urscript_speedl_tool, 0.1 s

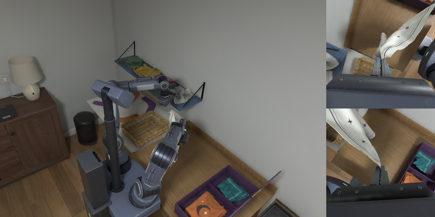R 151 1063 1076, 16 90 41, 97 -6 -25, 2. L 83 972 1296, 21 98 5, -55 16 -82, 2. Base. Camera 1445, 3 60 80, 100 -4 0

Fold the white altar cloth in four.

speedl(in_tool([0.011, 0.039, -0.086, 0.14, -0.35, -0.33]), a=5) # right
rq_move(253) # right
speedl(in_tool([-0.023, 0.047, -0.010, -0.02, 0.03, 0.19]), a=5) # left
rq_move(250) # left
set_base([0.000, 0.000, 0.00])
